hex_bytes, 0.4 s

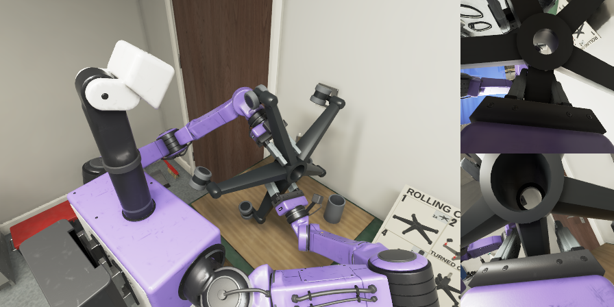R 127 603 652, -37 -39 84, 81 31 50, 68. L 154 495 613, 58 52 -63, 82 -30 49, 41. Base. Camera 904, -2 62 79, 100 3 0

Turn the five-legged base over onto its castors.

7FC80D82680080080045D800800800800800800AC8800800800
